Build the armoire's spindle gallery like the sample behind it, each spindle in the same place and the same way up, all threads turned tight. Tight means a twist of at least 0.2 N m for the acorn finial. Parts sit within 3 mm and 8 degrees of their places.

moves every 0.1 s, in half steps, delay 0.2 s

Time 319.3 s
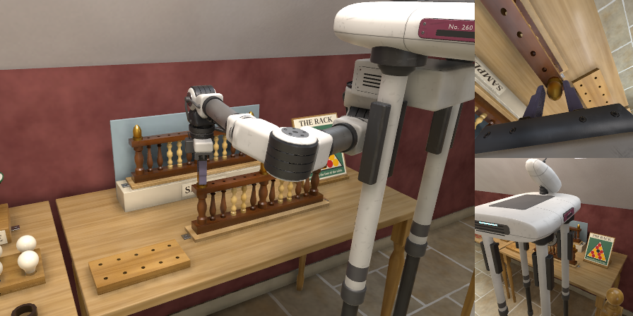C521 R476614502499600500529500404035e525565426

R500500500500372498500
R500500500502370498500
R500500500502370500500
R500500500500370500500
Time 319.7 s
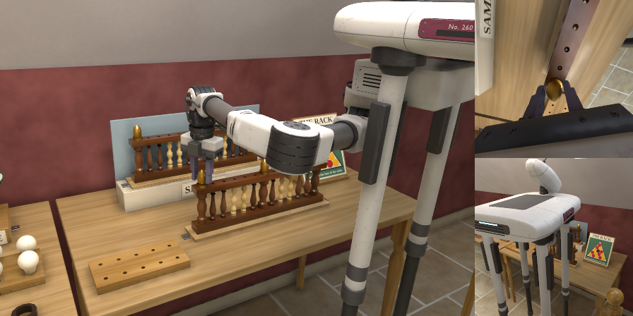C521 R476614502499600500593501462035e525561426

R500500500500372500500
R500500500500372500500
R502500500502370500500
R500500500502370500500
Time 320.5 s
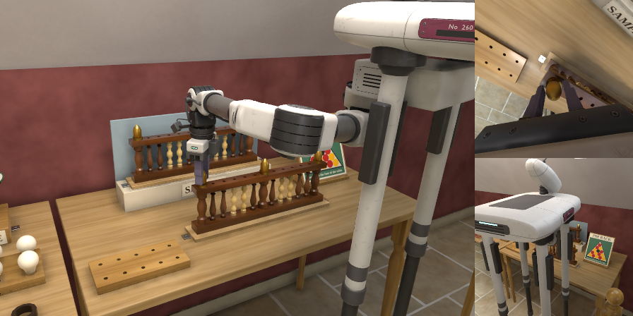C521 R477614502499600500516500599035e527553426

R500500500500370500500
R500500500500372500500e503476506
R500500500500398500465
R500500500500444500500
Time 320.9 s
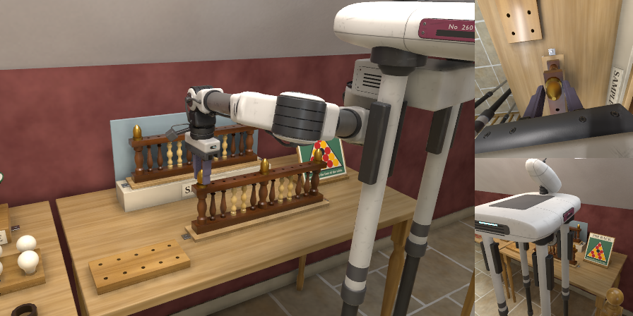C521 R477614502499600500433499574035e528547427

hold
R500500500
hold
hold
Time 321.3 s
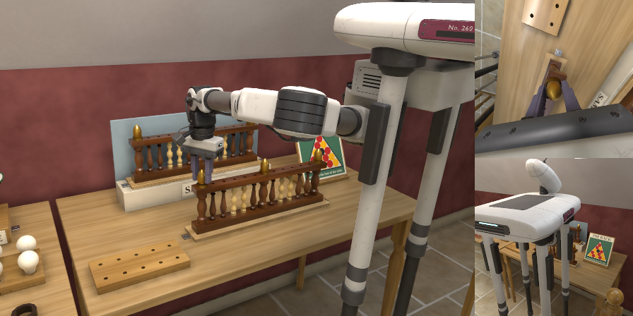C521 R476614502499600500411499546027e528545428

R500500500500528500500
R500500500500576500500
R500500500500612500500
R500500500500626500500
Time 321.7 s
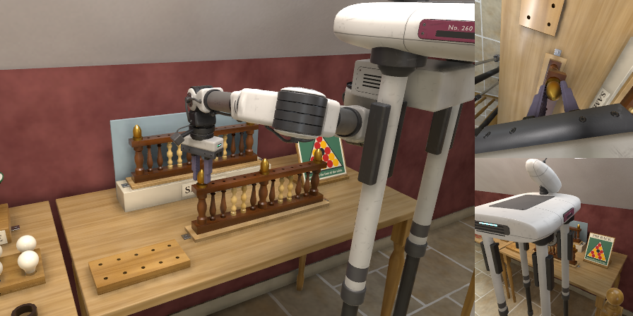C521 R476614502499600500418499557026e528545428

R500500500500628500500
R500500500500630500500e495532495
R500500500500630502500
R500500500500630502500
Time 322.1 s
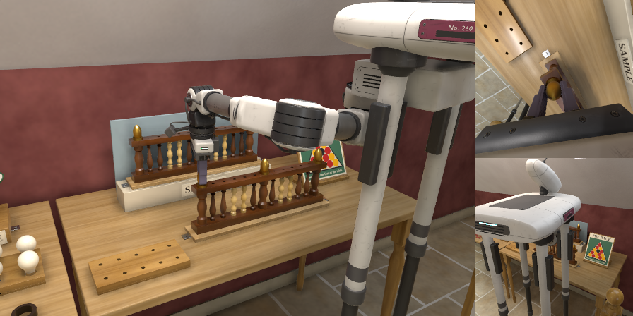C521 R477614502500600501490499599026e527550427

R500500500500628502500
R500500502498628500500
R500500502498630502500
R500500502500630502500e496526499
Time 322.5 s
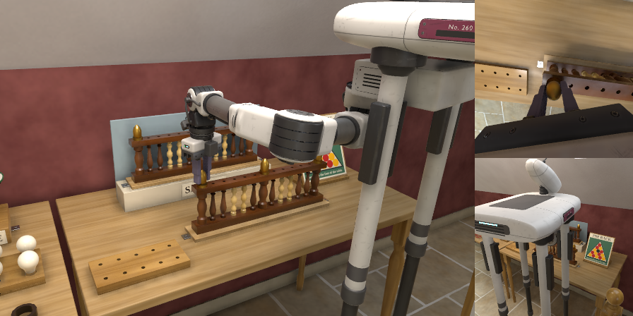C521 R477614502499600501571500570026e527555426

R500500502500630500500
R500500502500630500500
R500500502500630500500
R500500502500630500500
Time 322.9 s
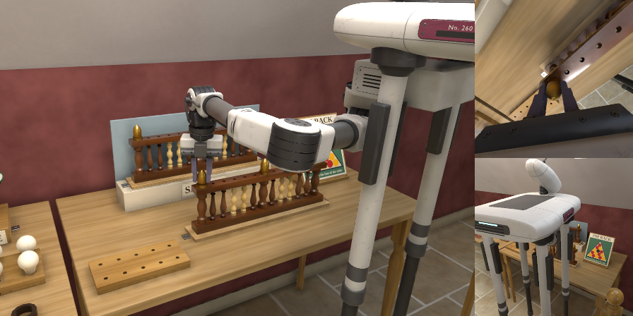C521 R476614502499600500599501488026e526560426

R500500502500630500500
R500500502500628502500
R500500502500628502500
R500500502500630500500e498518500
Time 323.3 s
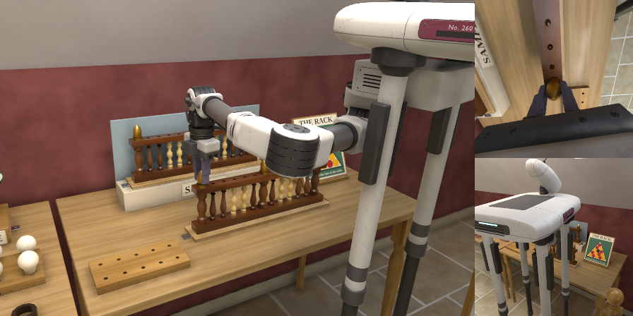C521 R476614502500600500552501415026e525563426

R500500502500630500500
R500500502500630500500
R500500502500602500500
R500500502500554502500
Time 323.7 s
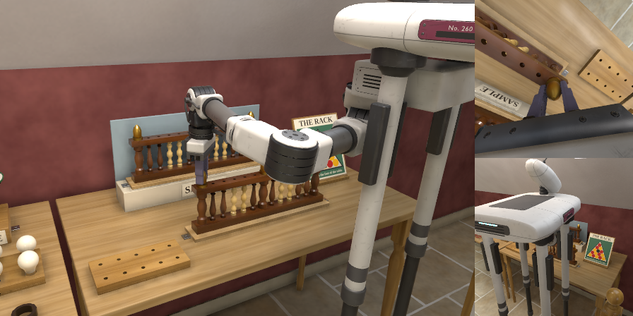C521 R476614502500600500466500406026e525566426

hold
R500500500500502500500
hold
R500500500500500500500
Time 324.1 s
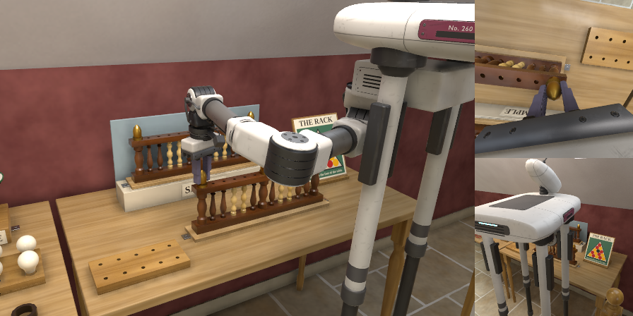C521 R476614502499600501436500423026e525567426

R500500502500500500510
R500500502500500500509
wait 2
R500500500500492500500
R500500498500450500500
R500500498500404500500
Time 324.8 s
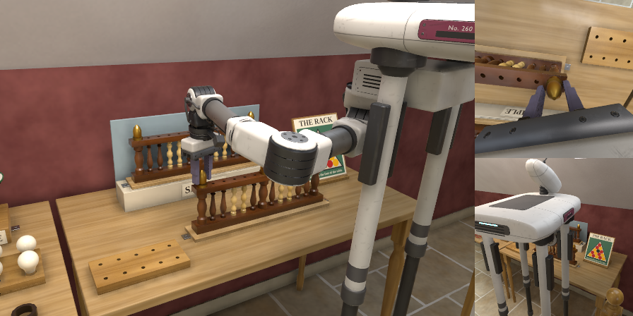C521 R476614502499600501436500424036e525567426

R500500500500376500500
R502500500500372500500
R500500500502370500500e502496498
R500500500502370500500
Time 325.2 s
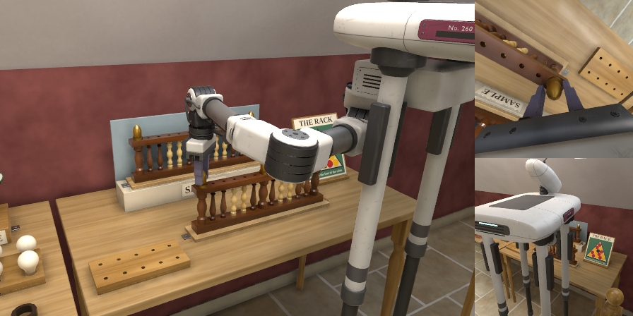C521 R476614502499600500484500401035e525565426

R500500500502370498500
R500500500500372498500
R500500500500372500500
R500500500500372500500
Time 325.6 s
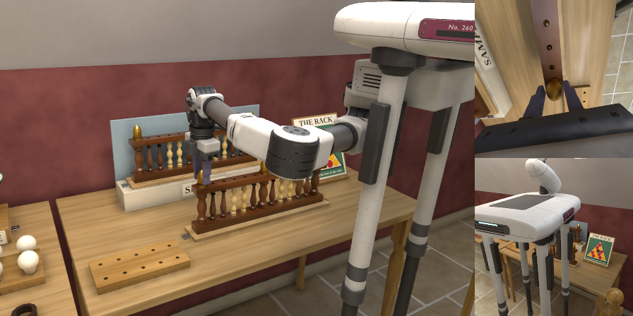C521 R477614502499600501568501426035e525563426

R500500500502370500500
R500500500502370500500
R500500500500370500500
R500500500500372498500
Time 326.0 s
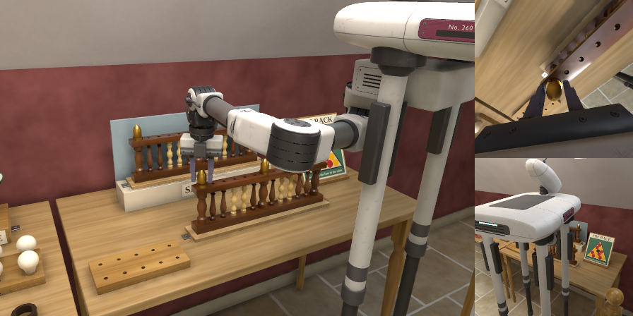C521 R476614502499600500600501507035e526560426

R500500500502372498500
R500500498502372500500
R500500498500370500500
R500500500500370500500
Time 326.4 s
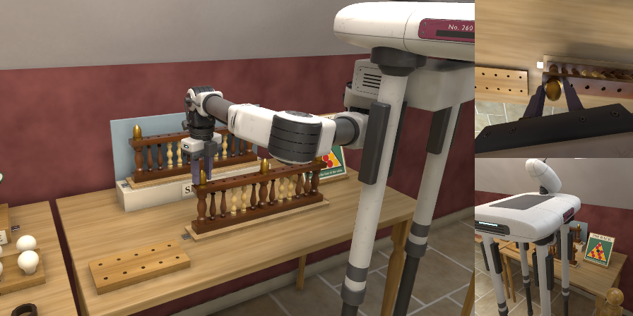C521 R476614502500600501557500582035e526556426

R500500502500370500500
R500500500500372500500
R500498500500372500500
R500498500502380500465e503480504
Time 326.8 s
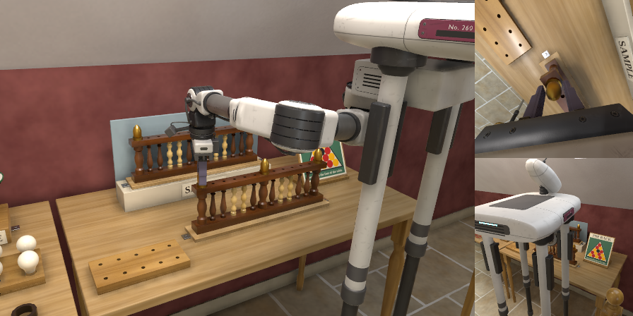C521 R476614502499600500471499596035e527550427

R500500500502420500500
R500502498500466498500
R500500500
R500500500500500500500
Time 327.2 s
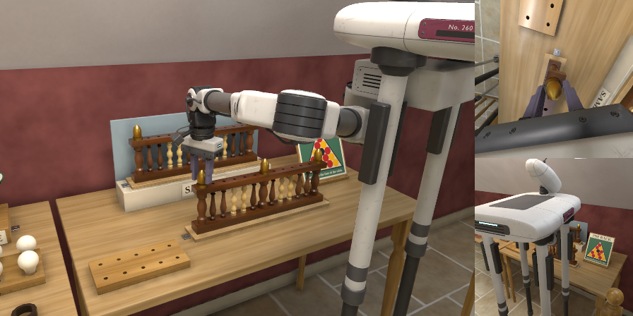C521 R476614502499600501413499549035e528546427

hold
R500500500500508500500
R500500500500550500500
R500500500500596500500
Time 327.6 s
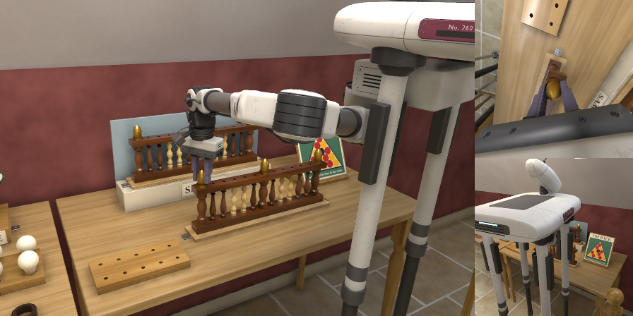C521 R476614502499600501411499546027e528546427

R500500500500624500500
R500500500500628502500
R500500500500628502500
R500500500500628502500e497530496
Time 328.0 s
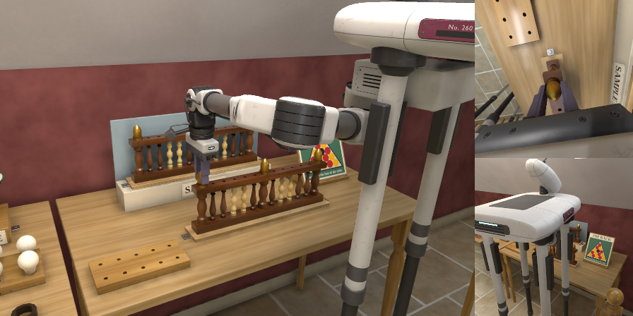C521 R476614502500600501458499591027e527549427

R500500500500630500500
R500500500500630500500
R500500500500630502500
R500500500500630502500
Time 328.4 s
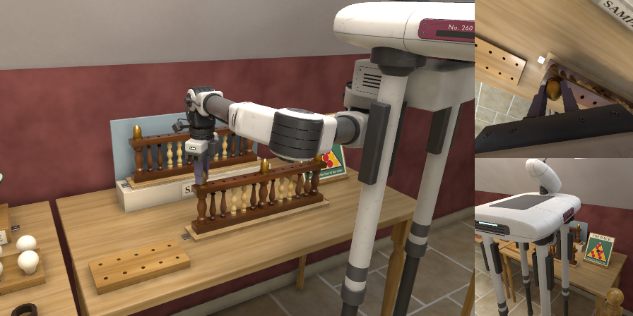C521 R476614502500600501544500590027e527555426

R500500502500630502500
R500500502498628502500e496522499
R500500502498628502500
R500500502500630502500
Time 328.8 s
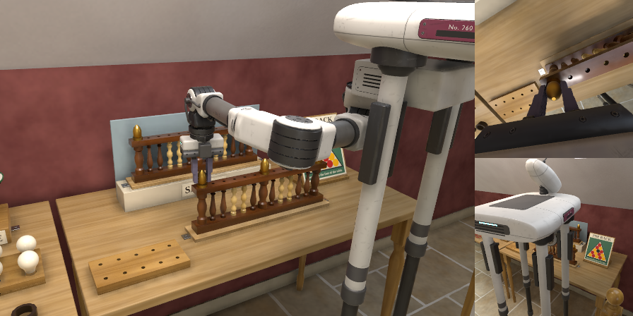C521 R476614502499600501598500521027e526558426

R500500502500630500500
R500500502500630500500
R500500502500630502500
R500500502500630502500
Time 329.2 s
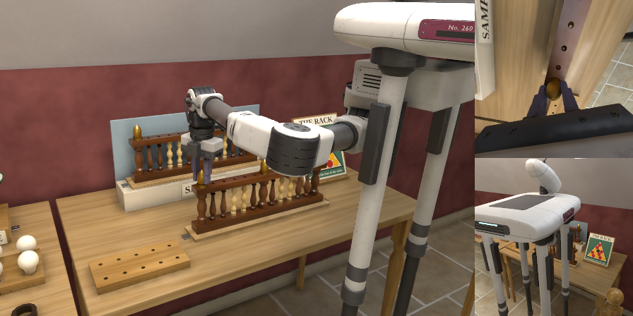C521 R476614502500600500578501437027e526562426

R500500502500628500500e498516500
R500500502500628500500
R500500502500630500500
R500500502500622502500
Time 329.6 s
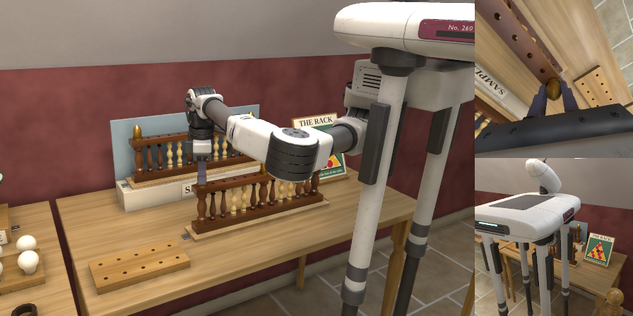C521 R476614502500600500500500400027e525565426

R500500502500580502500
R500500502500534500500
hold
hold
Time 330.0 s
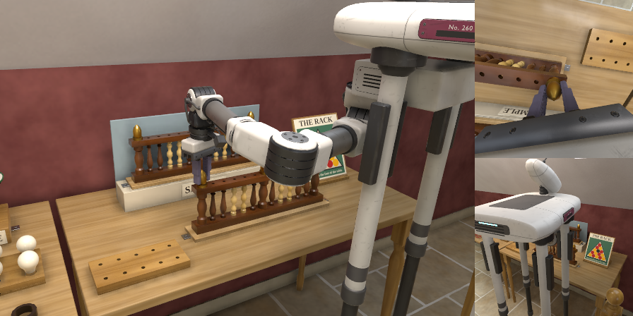C521 R476614502499600501436500423027e525567426

R500500502500498500510
R500500502500498500508
hold
hold
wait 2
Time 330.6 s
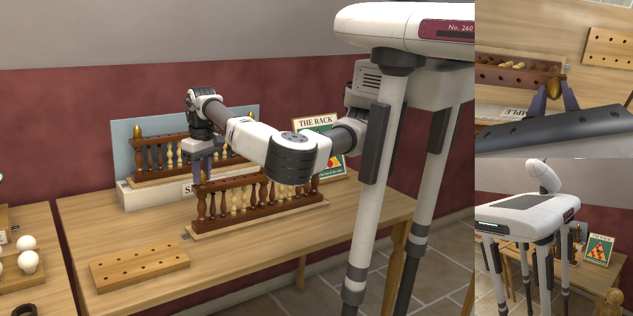C521 R476614502500600500436500424034e525567426

R500500498500492500500
R500500498500450500500
R500500500500404500500e500498500
R500500500500378500500
